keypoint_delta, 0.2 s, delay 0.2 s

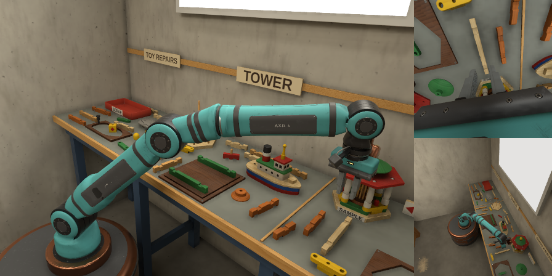R 413 469 735, 5 100 6, -72 -1 70, 26. Base. Camera 636, 1 40 92, 100 -4 0

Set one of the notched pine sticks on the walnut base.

R500583500500500499500501499
